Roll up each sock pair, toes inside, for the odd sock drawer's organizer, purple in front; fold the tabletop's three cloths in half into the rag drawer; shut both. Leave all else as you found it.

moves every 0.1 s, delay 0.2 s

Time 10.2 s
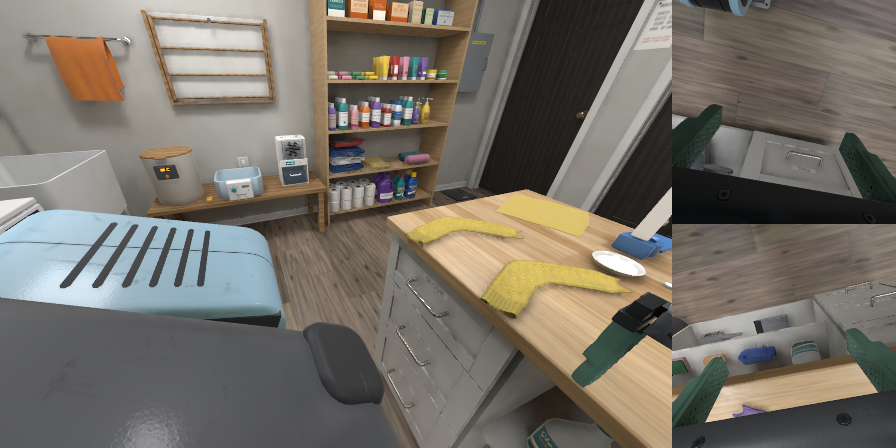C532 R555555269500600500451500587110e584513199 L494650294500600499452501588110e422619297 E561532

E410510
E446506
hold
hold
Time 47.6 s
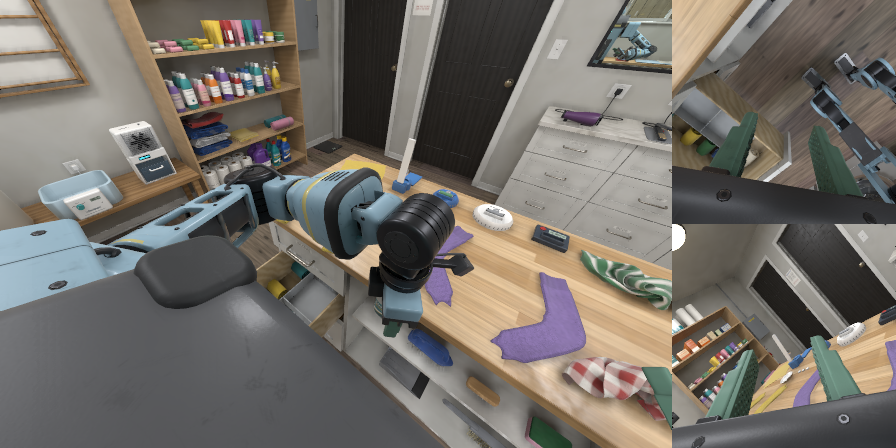C542 R605582274511475596588548502050e606589145 L525603300501600500486500401049e464565344 E540542

B554483500
B555483500
B551484500
B543486500
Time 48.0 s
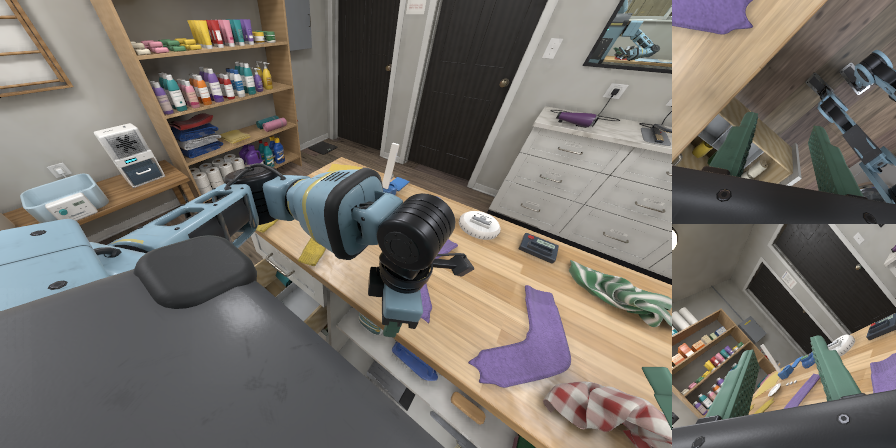C542 R604583274511476596587549502050e604589144 L524604300500600500486500401049e461565343 E540542

B532490500
B517495500
hold
hold
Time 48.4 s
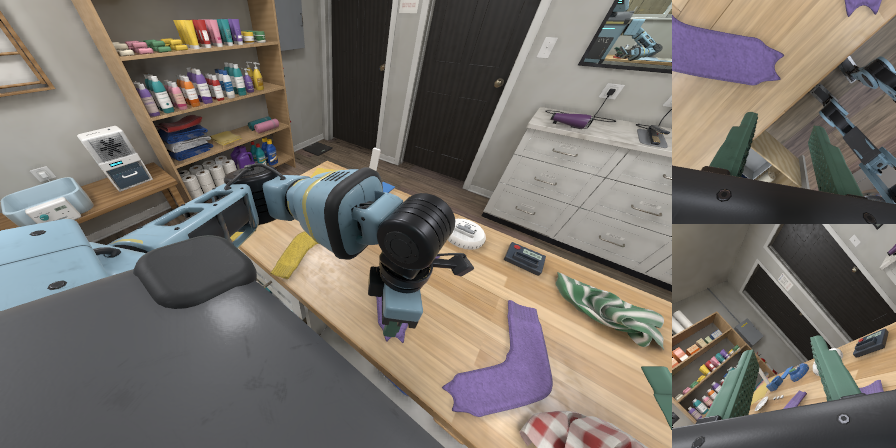C542 R604583274511476596587549502050e603589144 L524604300500600500486500401049e460565342 E540542

hold
hold
hold
hold
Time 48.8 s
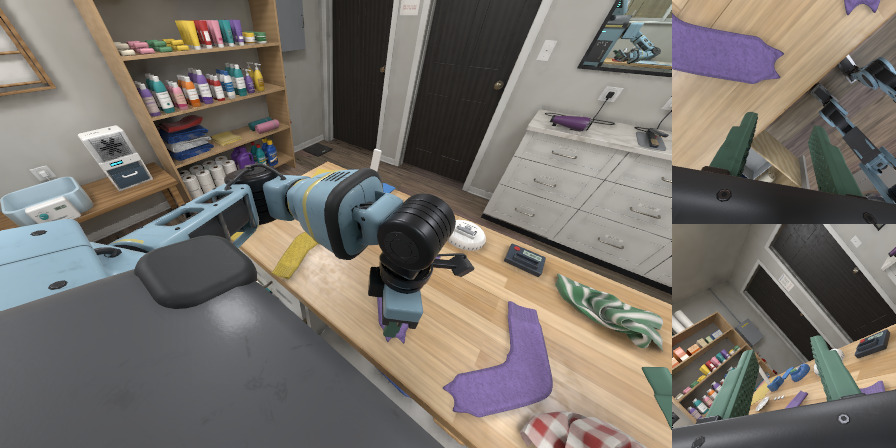C542 R604582274511476596587548502050e605589145 L524604300500600500486500401049e463565343 E540542

hold
hold
hold
E498500
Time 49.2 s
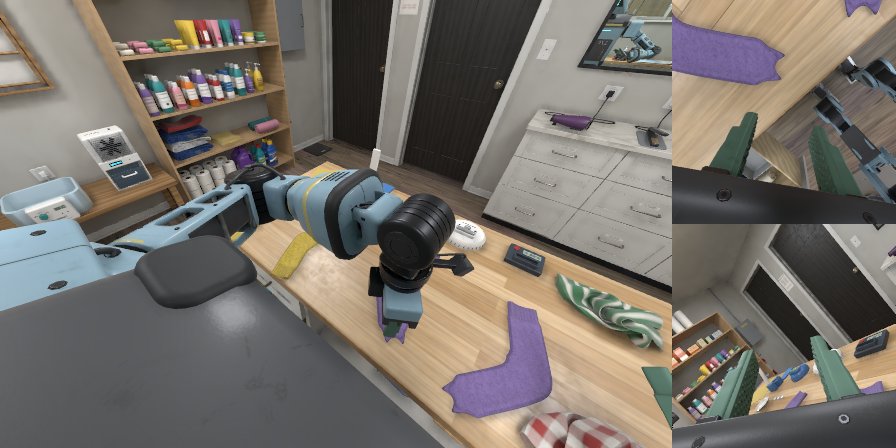C542 R604583274511476596587548502050e605589145 L524604300500600500486500401049e462565343 E540542

E483504
E454512
E420521
E390529
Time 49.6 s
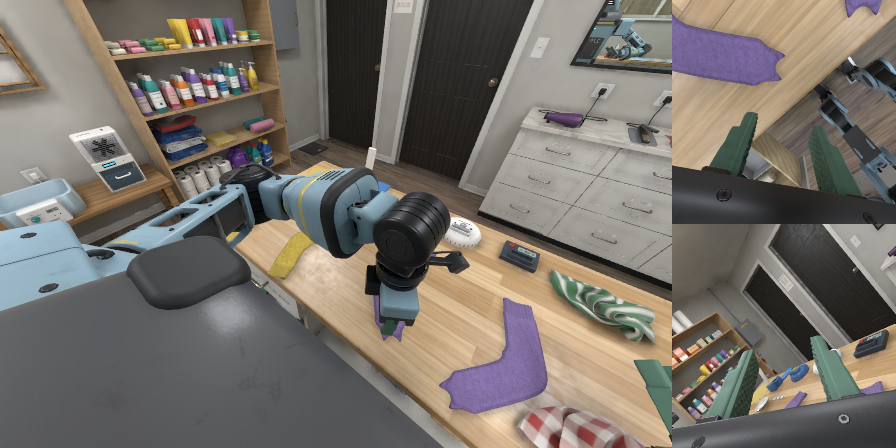C543 R601582281505476597587549508050e610589152 L519603301500600500493500400049e455565340 E536543

E373533
E371533
E385530
E414522
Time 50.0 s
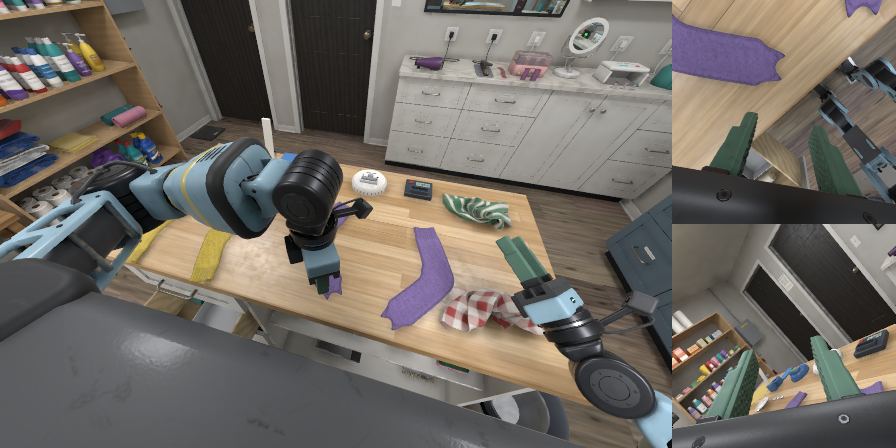C549 R570580320464476590576549544050e632587206 L487601304500600500535500406049e412562312 E511549

hold
hold
hold
hold
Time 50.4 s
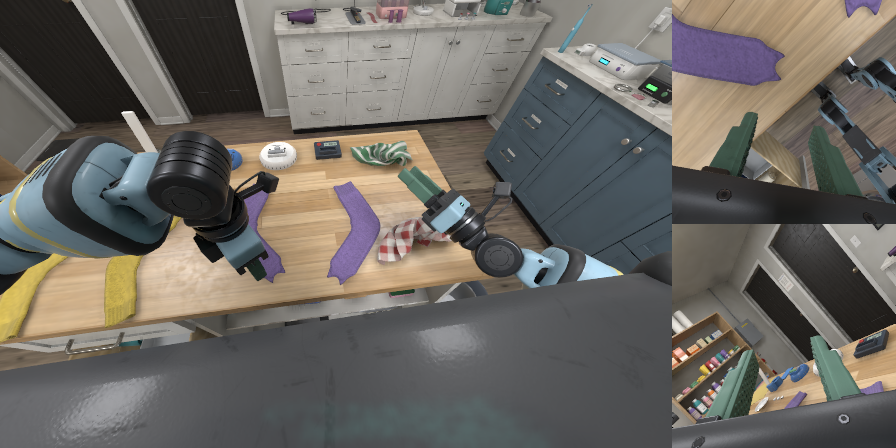C555 R533578340434476571555549568050e632585256 L462599296500600500566500425049e388560277 E491555

hold
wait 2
L500505503e498495500
L499512507500500500495e497493500
L498521512500499500500e498500498
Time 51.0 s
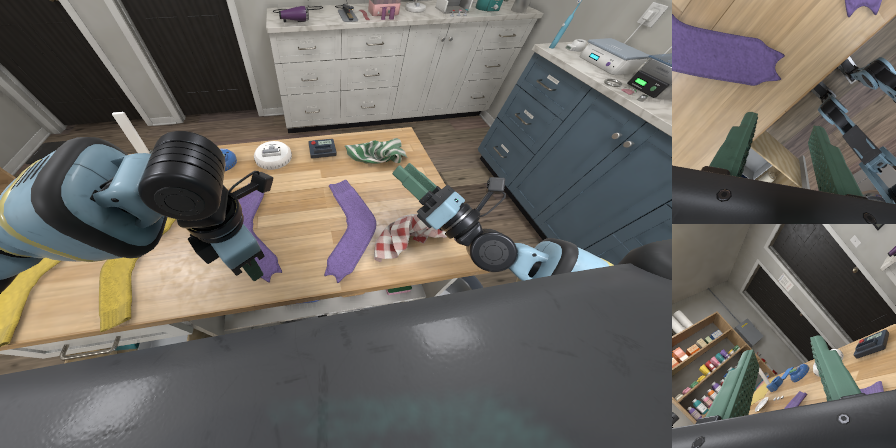C555 R532578340433476571555549568050e632585257 L461600296500600500567500426049e388560276 E490555

L497529516500498500493
L497535520
L497538520500499500497
L498534517
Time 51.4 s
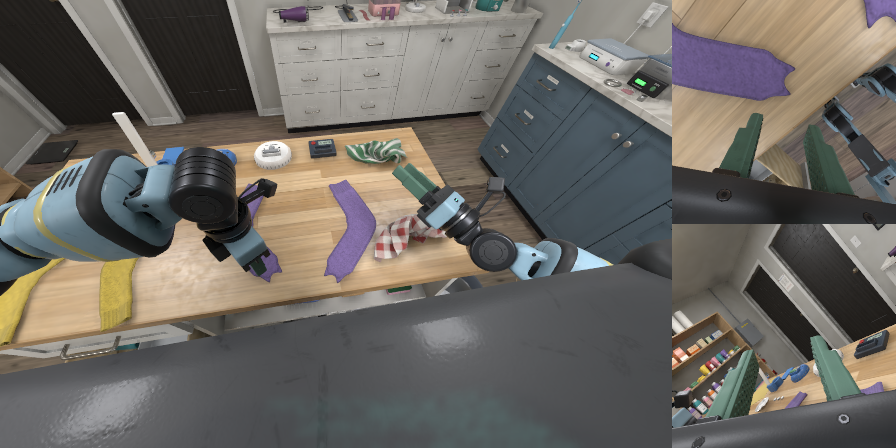C555 R532578340433476571555549568050e632585257 L460612303500600500568500427040e388563275 E490555

L498529514500499500500
L499523509
L500518504
L500514501
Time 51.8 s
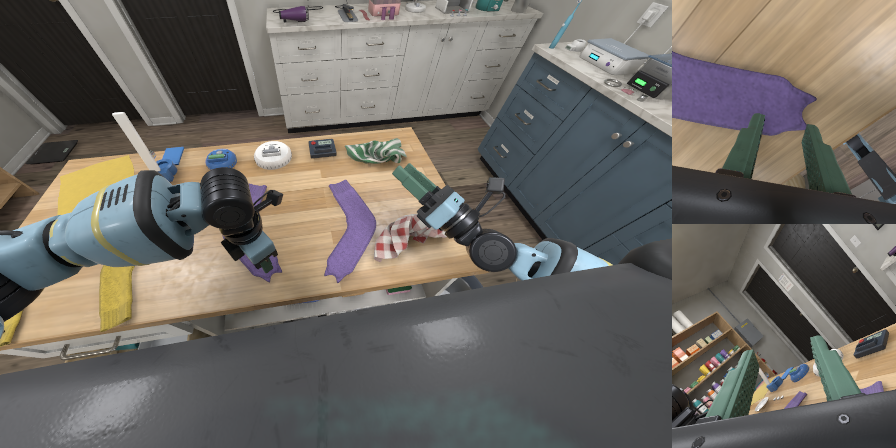C555 R532578340433476571555549568050e632585257 L459624309499600499569500428037e390567275 E490555

L499512500
L500509500
L500505500
L500502500
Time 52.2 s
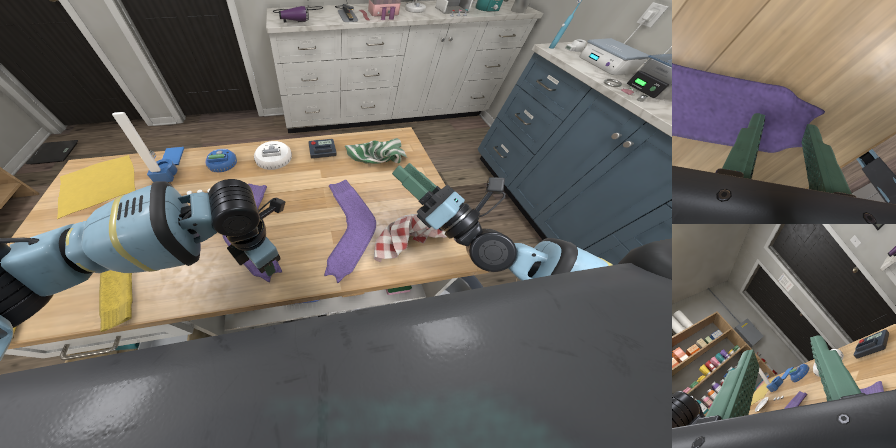C555 R532578340433476571555549568050e632585257 L459631309499600499569500428037e391571274 E490555

hold
hold
L500501500
L500502500
hold
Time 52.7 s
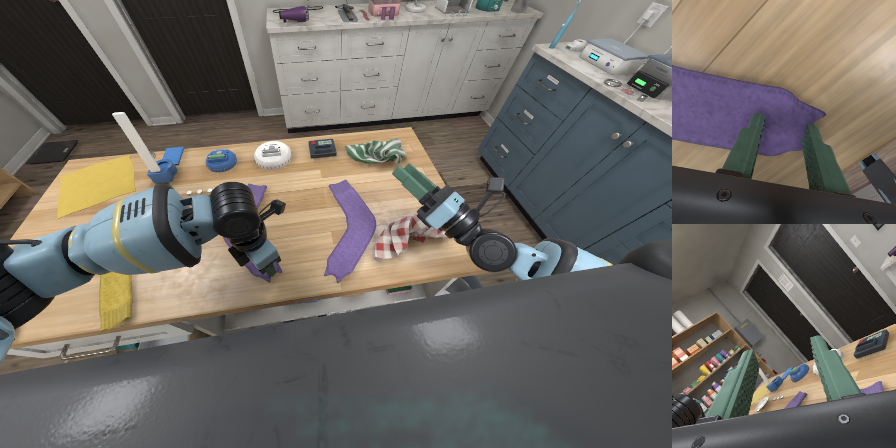C555 R532578340433476571555549568050e632585257 L459631309500600500569500428037e391571274 E490555

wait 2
L500501500
hold
L500501500
hold
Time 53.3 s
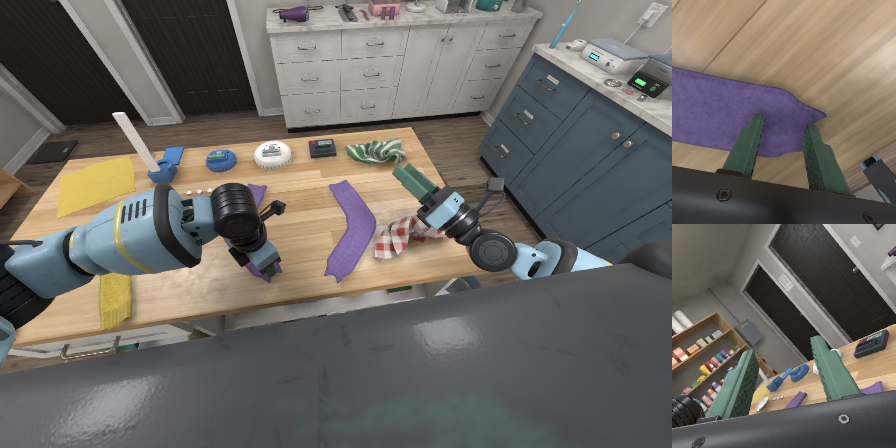C555 R532578340433476571555549568050e632585257 L459632309500600500569500428037e391571274 E490555

hold
L500501500
L500502500
hold
L500501500
hold
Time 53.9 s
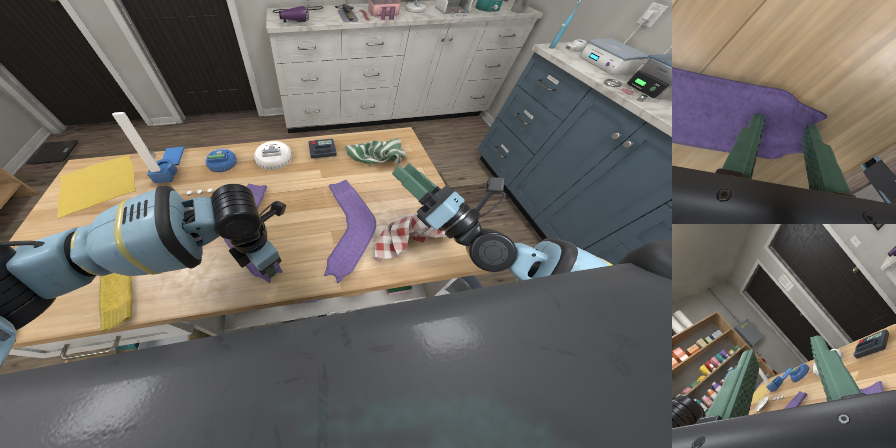C555 R532578340433476571555549568050e632585257 L459632309499600500569500428037e391572274 E490555

hold
L500502500
hold
L500502500
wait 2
L500503500500500499490
L500502500500500499490
L500502500500500500496
L500502500500500500503
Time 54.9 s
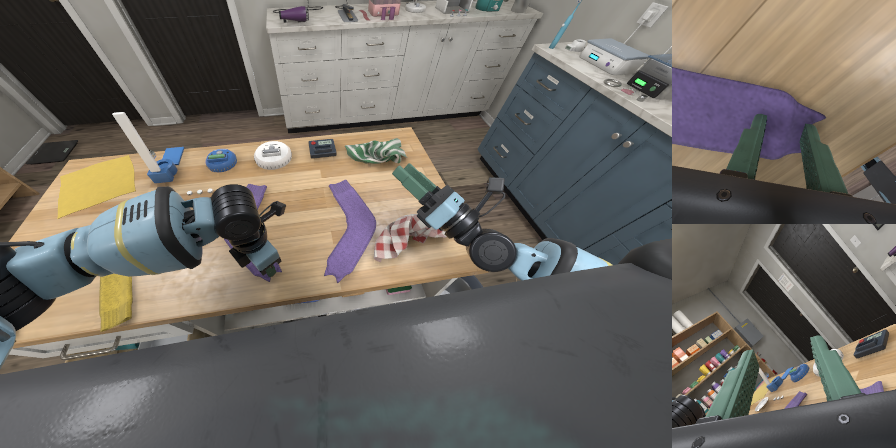C555 R532578340433476571555549568050e632585257 L459633309500600500569500428027e391572274 E490555

L500502500500500500494
hold
hold
hold
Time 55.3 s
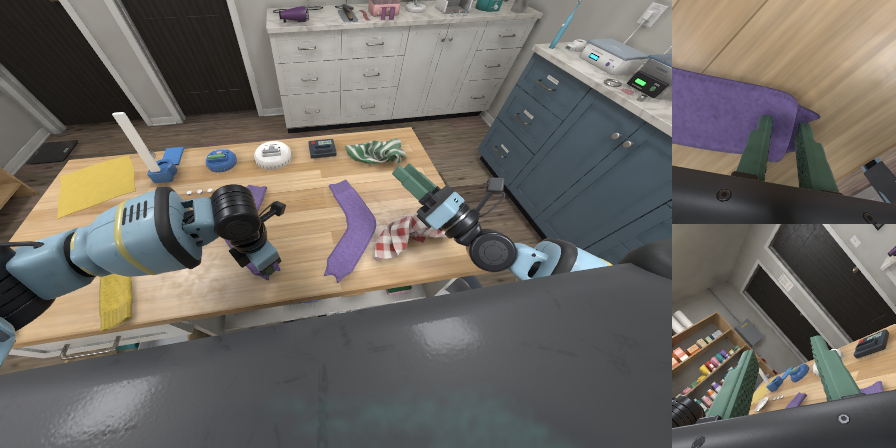C555 R532578340433476571555549568050e632585257 L459633309500600500569500428023e391572274 E490555

L500502499500500500493
hold
hold
hold
L500502500499500500494
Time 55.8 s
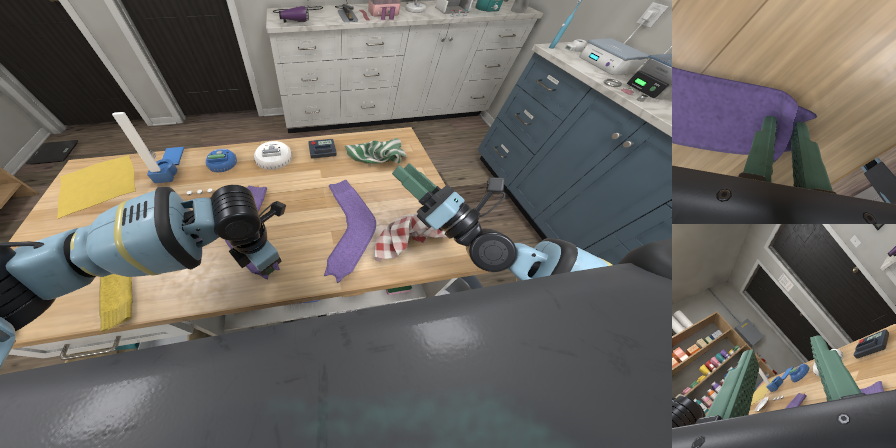C555 R532578340433476571555549568050e632585257 L459633309500600501569501428016e391572274 E490555

hold
hold
hold
L500502499500500500497
hold
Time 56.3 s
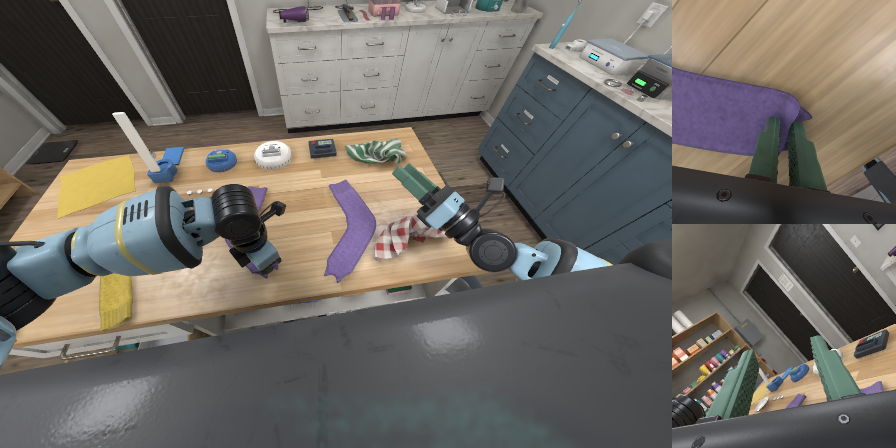C555 R532578340433476571555549568050e632585257 L459633309500600500569500428010e391572274 E490555

L500502499500500500503
hold
L500502500499500499495
hold
